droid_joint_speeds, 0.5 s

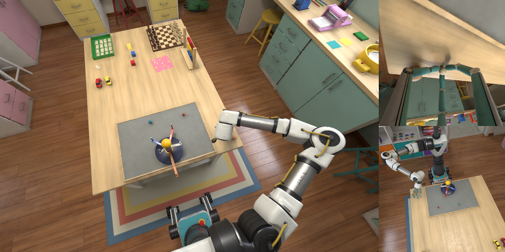R joints 132 62 -125 118 -114 82 -115, 569 -366 21, 33 -38 -87, 93 -6 37, 17, tips 0 -13 199, 15 8 199, -13 8 199. Torso joints 156. Base. Camera 262 -27 927, 40 -12 -91, -31 -95 -1

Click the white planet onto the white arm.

[0.08, 0.02, 0.04, 0.01, 0.08, 0.07, -0.06, 0.99, 0.000, 0.000, 0.000, 0.000, 0.000, 0.000, 0.001, -0.001, -0.002, 0.000, 0.000, 0.000, 0.000]
